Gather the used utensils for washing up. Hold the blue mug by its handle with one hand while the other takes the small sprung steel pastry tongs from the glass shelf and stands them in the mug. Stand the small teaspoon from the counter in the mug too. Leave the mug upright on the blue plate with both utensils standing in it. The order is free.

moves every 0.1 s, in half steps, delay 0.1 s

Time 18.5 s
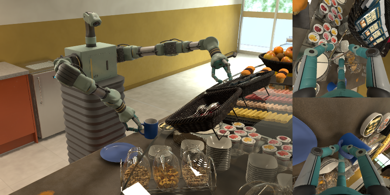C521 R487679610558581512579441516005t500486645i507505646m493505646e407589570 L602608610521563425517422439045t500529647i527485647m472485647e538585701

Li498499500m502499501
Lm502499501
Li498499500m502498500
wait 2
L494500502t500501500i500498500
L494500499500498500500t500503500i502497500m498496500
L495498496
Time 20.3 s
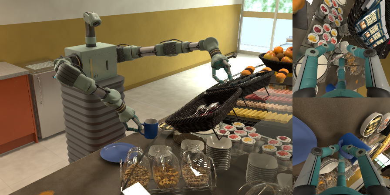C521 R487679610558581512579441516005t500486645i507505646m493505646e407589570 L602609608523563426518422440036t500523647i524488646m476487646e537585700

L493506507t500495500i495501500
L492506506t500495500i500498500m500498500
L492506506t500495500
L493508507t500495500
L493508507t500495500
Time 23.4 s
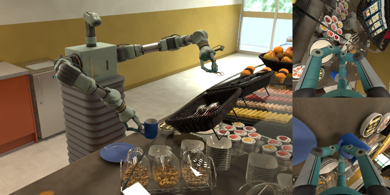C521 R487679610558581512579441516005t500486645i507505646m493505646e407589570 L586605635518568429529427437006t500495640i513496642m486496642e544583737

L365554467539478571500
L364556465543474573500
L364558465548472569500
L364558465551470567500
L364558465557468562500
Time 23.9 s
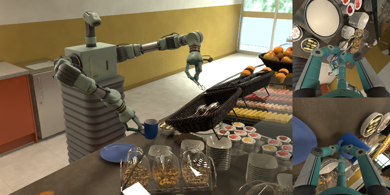C521 R487679610558581512579441516005t500486645i507505646m493505646e407589570 L559617629490587452565469431006t500495640i513496642m486496642e542579722

L363558464559466558500
L364558462564466555500
L364558462566466551500
L363556464570468546500
L361556465571468540500
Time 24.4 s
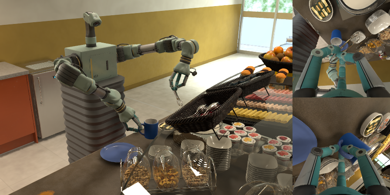C521 R487679610558581512579441516005t500486645i507505646m493505646e407589570 L532629623461591485581526448006t500495640i513497642m486496642e535581698

L361552465568472532500
L363548468559476527500
L380540473546484519500
L406532482528490512500
L439520490
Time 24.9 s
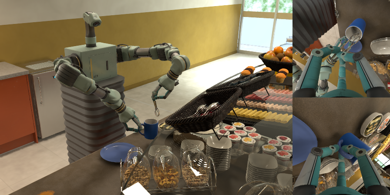C521 R487679610558581512579441516005t500486645i507505646m493505646e407589570 L505639616444581514579558480006t500495640i513497642m486496642e524588677

L466510497
hold
hold
hold
hold
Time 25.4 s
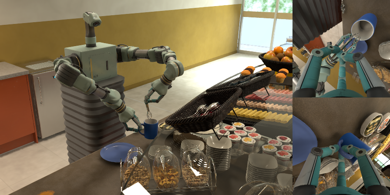C521 R487679610558581512579441516005t500486645i507505646m493505646e407589570 L500641615442580516578560483006t500495640i513497642m486496642e523590676

hold
hold
L497496507
L495494511
hold
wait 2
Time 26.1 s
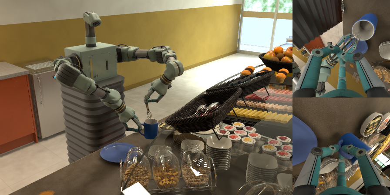C521 R487679610558581512579441516005t500486645i507505646m493505646e407589570 L499641615442580516578560483006t500495640i513497642m486496642e523589677

hold
L495502506
L493510507501500502500
L490524507
L490538507501498504500
L494552505
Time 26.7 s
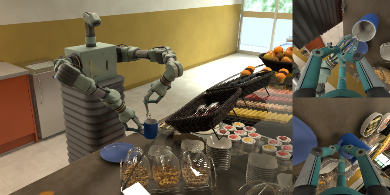C521 R487679610558581512579441516005t500486645i507505646m493505646e407589570 L498644616442579516578561484006t500495640i513497642m486496642e524592677

L502562503
L510570503
L513570501
L513566501
L511556502
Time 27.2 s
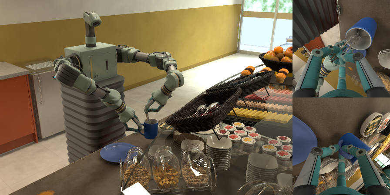C521 R487679610558581512579441516005t500486645i507505646m493505646e407589570 L500658615440579516577562484006t500495640i513497642m486496642e523600676

L510546503
L507536503
L505526504
L502516503
L499508506
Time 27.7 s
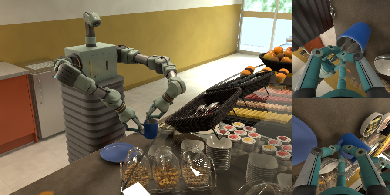C521 R487679610558581512579441516005t500486645i507505646m493505646e407589570 L502666615440579516577562484006t500495640i513497642m486496642e522605674

hold
hold
hold
Li482507489
Lt500501499i487504494m513504494
L498494504t500515504i497498500m503498500
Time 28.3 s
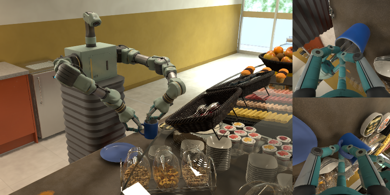C521 R487679610558581512579441516005t500486645i507505646m493505646e407589570 L502666615441579516577561484006t500495640i514497642m486496642e522606674

Lt500524507i505493504m496494504
Lt500523506i506493504m495493504
L497494507i503493503m498494502
L497494507t500514501i508492501m492493501
L497492507i507494500
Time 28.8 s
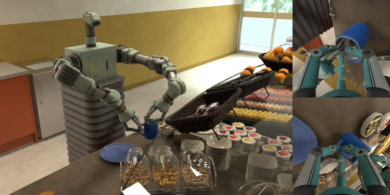C521 R487679610558581512579441516005t500486645i507505646m493505646e407589570 L502666615441579516577561484030t500523646i520488647m480489647e522605674

L496492505m494496500
L496490505
L498488504i501500500
L501484504t500503500i503499500m497498500
L507476503
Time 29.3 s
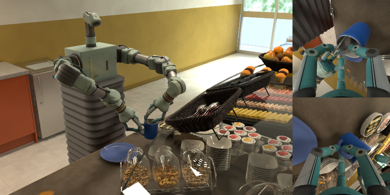C521 R487679610558581512579441516005t500486645i507505646m493505646e407589570 L502664615440579516577562484045t500530647i526485647m474485647e522604674

L514464502t500503500
L523450498
L532440499
L535434504
L534430517
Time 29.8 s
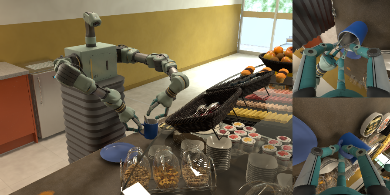C521 R487679610558581512579441516005t500486645i507505646m493505646e407589570 L507655613441579516577561484050t500533647i528484647m472483647e520599671

L527430544
L519430575
L513434599
L510436609
L505448595
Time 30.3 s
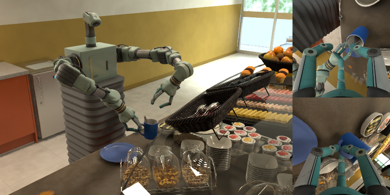C521 R487679610558581512579441516005t500486645i507505646m493505646e407589570 L512642626441579516578561484050t500533647i528484647m472483647e530589686

L503460572
L499478543
L497488520
hold
hold
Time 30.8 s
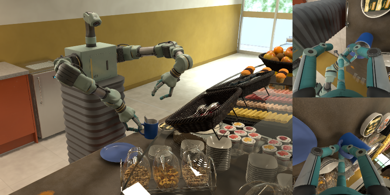C521 R487679610558581512579441516005t500486645i507505646m493505646e407589570 L513637635441579516577561484050t500533647i528484647m472483647e535586696

hold
hold
Lt500502501i502499501m498499501
Ri479483482 Lt500514503i512493503m488493503
Lt500528504i527484504m473485503
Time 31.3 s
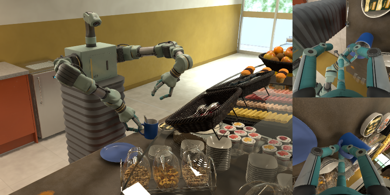C521 R487679610558581512579441516005t500486645i507505646m493505646e407589570 L513637635441579516577561484057t500537648i531482648m469482648e535586696

Lt500539501i533481501m464479500
Lt500535497i531482497m469483497
Lm481489496
Lt500510497
hold
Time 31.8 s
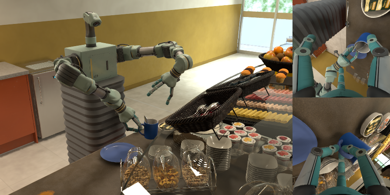C521 R487679610558581512579441516005t500486645i507505646m493505646e407589570 L513637635441579516577561484142t500581647i569460647m430460647e535586696

hold
hold
R492496499 L495504506497502500500t500488500i494504500m507504500
R483496493500502497500e481512494 L493514510494506499500i490505500m510506500
R467496485500504497500e454520484 L488526518487514499500t500489499i491505499m509505499
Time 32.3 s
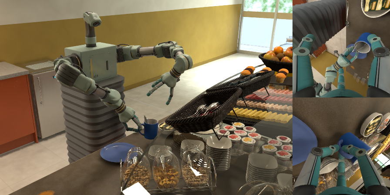C521 R486679609558581512579441516005t500486645i507505646m493505646e406589570 L513638635441579516577561483132t500573647i565463648m436463648e536587696

R454496477500506497500e433530479 L485538523477522499500t500493499i492504499m508505499
R442496471502508499500e422534480 L483542527466532497500t500494499i492505499m509505499
R435498468502510499500e412532480 L481546528459538498500t500495500i490506500m510506500
R434498466502510499500e407532484 L481546528455544496500t500494500i490506500m510506500
R434496466500510497500e405530487 L481546528455546496500t500493500i489506500m511506500
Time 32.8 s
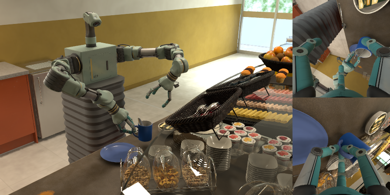C521 R475679603559580509580441511005t500486645i507505646m493505646e391594566 L510647640444583510571554455104t500563646i551471647m450471647e540592704

R434496466500508497500e404530493 L483546527454548494500t500492500i490506500m510506500
R434498466499508498500e407532498 L483546527455548493500t500492500i490506499m510506498
R434498466499508498500e408532502 L483546527454548491500t500492500i490506495m510506494
R434498466500510500500e413522506 L483544527456550490500t500492500i490506491m510506491
R435496465500510497500 L483544527457550489500t500492500i488507487m512507488
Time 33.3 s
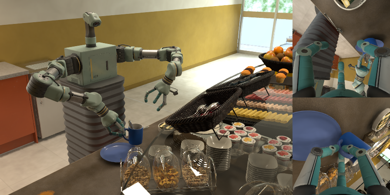C521 R463679596559580505580440507005t500486645i507505646m493505646e371600565 L507657644451587501552530420071t500551646i535480642m466480641e543598714

R434498466502510499500 L483544527459550488500t500488495i490506491m510506492
R434500466500508497500 L482546530459550488500t500488492i490505495m510505495
R435502465500508497500 L484544529461550486500t500489489i491505498m508505498
R438506468500508497500 L484546529462552485500t500488490i495503499m505503499
R442508471500508497500 L483546527461552484500t500490494i495503500m505503500
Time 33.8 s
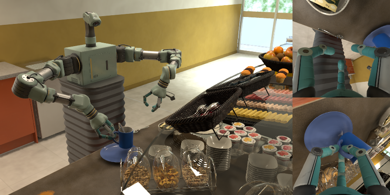C521 R450680589560580502580440501005t500486645i507505646m493505646e354601568 L504666649458590492521502402038t500533635i520488633m479488633e544604722

R454506477500508497500e447510519 L483546527463552483500t500492497
R466504483e459512515 L483546527464552481500t500495499i498501500m502501500
R480502492e477510509 L484546529466552480500t500496500
Re491508504 L484546529465552479500t500495500
L484546529466552477500t500497499i498502498m502501498
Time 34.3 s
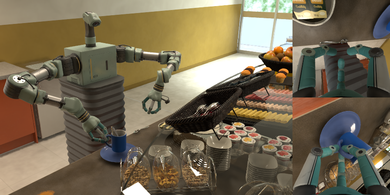C521 R443682585561580500580439498006t500486645i507505646m493505646e346603571 L501676654465592484484477404027t500523633i518490633m482490633e545609729

L482546530466552477500t500496498i495503497m505503497e500514527
L482546530468552476500t500499500i501500500m499500500e498514521
L481544531471552477500i502499501m498499501e499512523
L479544535475546479500e498520524
L477544536480536482500i501499501m499499501e495526521
